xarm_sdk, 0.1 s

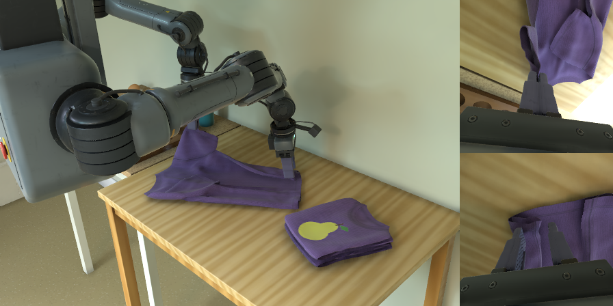R 615 10 40, 14 -1 -99, -67 -74 -9, 36. L 441 247 145, -14 -10 -99, -81 -57 17, 3. Base. Camera -162 -980 777, 45 76 -47, 85 -53 -5
right.set_servo_cartesian([615.0, 10.0, 40.3, -175.0, -6.6, -42.9])
right.set_gripper_position(329)
left.set_servo_cartesian([440.7, 246.6, 144.7, 170.2, -0.3, -54.8])
left.set_gripper_position(28)
base.move(0.0, 0.0, 0.0)

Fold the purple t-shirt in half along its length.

right.set_servo_cartesian([615.9, 10.0, 31.5, -175.2, -5.6, -42.9])
left.set_servo_cartesian([440.5, 246.6, 144.7, 170.2, -0.3, -54.8])
left.set_gripper_position(36)
base.move(0.2, -0.1, 0.0)
